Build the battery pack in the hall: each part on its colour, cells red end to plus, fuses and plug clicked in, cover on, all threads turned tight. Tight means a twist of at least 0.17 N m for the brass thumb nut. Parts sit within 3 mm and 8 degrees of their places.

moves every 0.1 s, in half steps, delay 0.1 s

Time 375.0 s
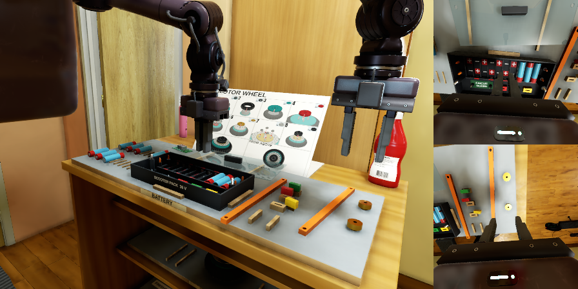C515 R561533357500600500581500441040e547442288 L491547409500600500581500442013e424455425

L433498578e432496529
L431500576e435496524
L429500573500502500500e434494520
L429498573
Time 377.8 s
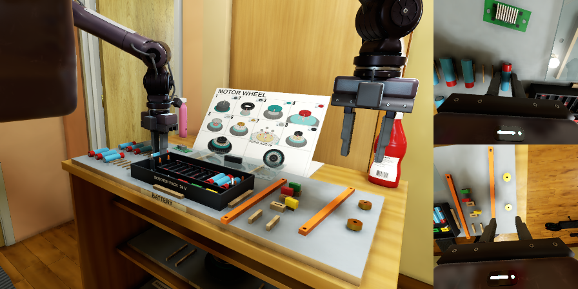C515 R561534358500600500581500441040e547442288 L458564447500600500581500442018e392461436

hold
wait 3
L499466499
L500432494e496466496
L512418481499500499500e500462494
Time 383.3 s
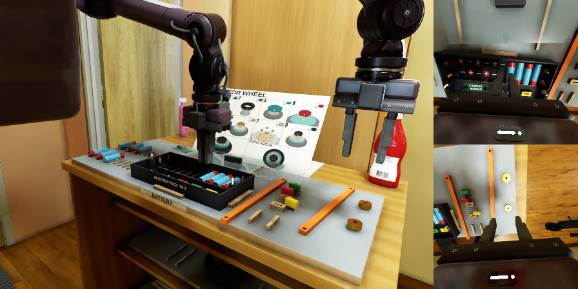C515 R562534358500600500581500441040e546443288 L493552406500600500581500442016e426459424

L427478569e431486531
L426494576e426492529
L427500577e425494525
L427500575e430494518
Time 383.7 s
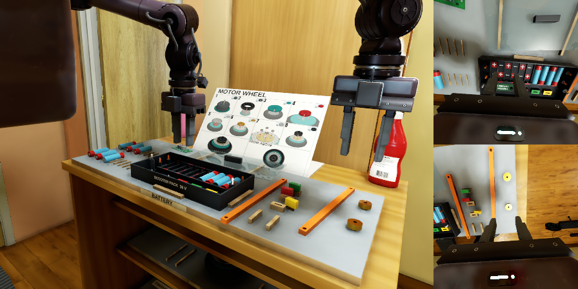C515 R561533358500600500581500441040e546443287 L477547422501600500581500442032e410453431

L424500574
L423498573
L423498573
L424500574
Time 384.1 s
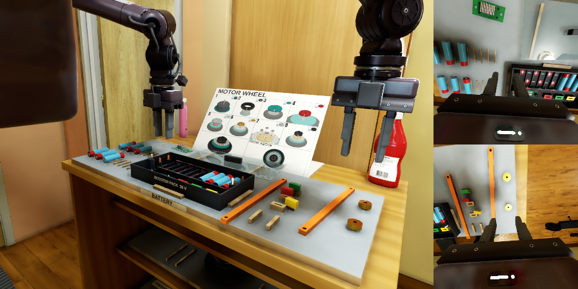C515 R561533358500600500581500441040e546443287 L461547438500600500581500442032e393453435

L427502575e450496499
L430512572
L436524564
L456542540
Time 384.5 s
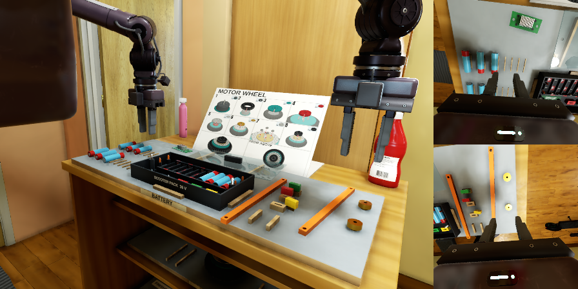C515 R561533358500600500581500441040e546443287 L445549454500600500581500442032e379453435

L479550519
L493534504
L499510499
hold
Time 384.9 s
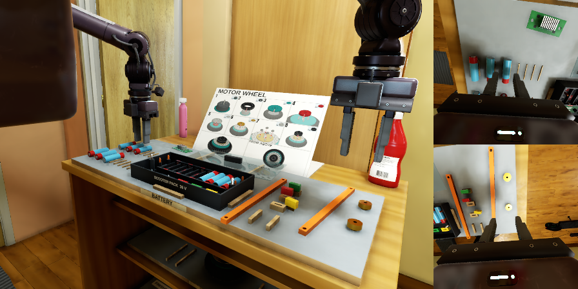C515 R561533358500600500581500441040e546443287 L441557459500600500581500442032e377457435

hold
hold
hold
L499514499500502500500
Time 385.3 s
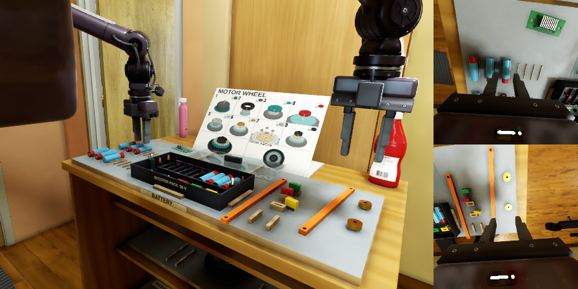C515 R561533358500600500581500441040e546443287 L441557459500600500581500442032e377457435

L500528497
L499532499
L499526499
L497516497
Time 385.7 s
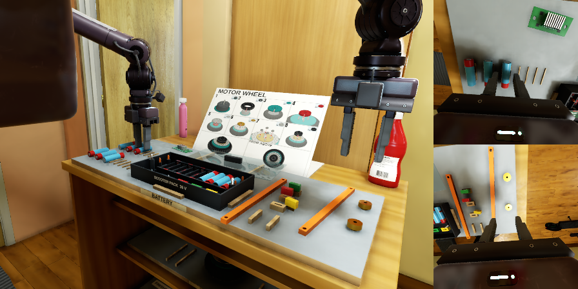C515 R561534358500600500581500441040e546443287 L441563459500600500581500441032e378460436

L499504499500500500500
hold
L499498499500500500468
hold
hold
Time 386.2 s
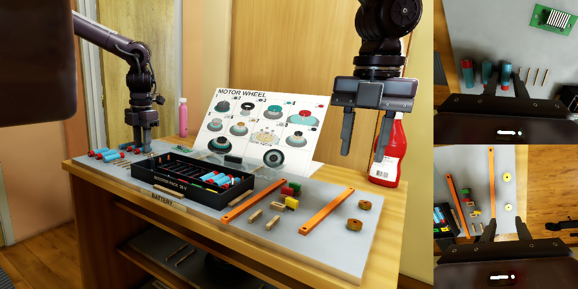C515 R561533358500600500581500441040e546443287 L441564458500600500581500441032e379461436

hold
hold
hold
hold
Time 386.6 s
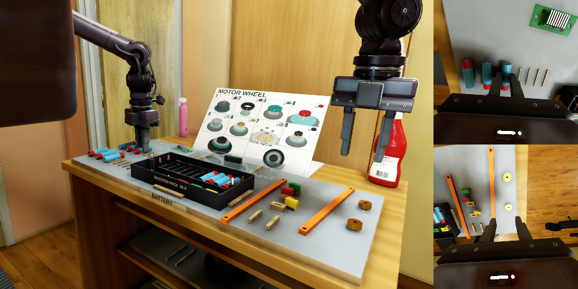C515 R561533358500600500581500441040e546443287 L441564459500600500581500441017e379461436

hold
L499466499e503480497
L502432493
L515416478499500499500
L532420460497500497500
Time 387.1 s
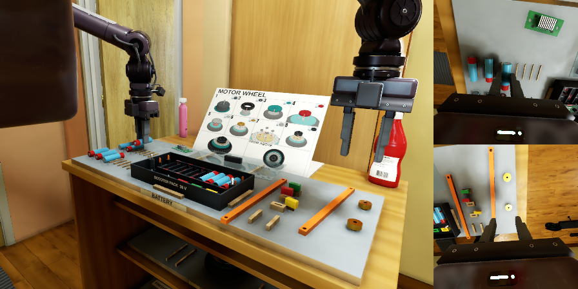C515 R561534358500600500581500441040e546443287 L442555458500600500581500441017e377457435

L549444444496500496500
L564472431495500494500e537492502
L569490424493500493500e545496502
L570496423493500493500e548502502
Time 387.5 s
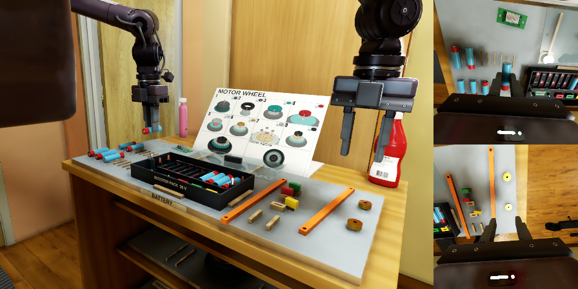C515 R561533358500600500581500441040e546443287 L454544445504600497581495441017e380453435

L567498422496500493500e552506501
L569498421496500493500e554508500
L570498423495500491500e557508497
L567500422493500493500e560510494
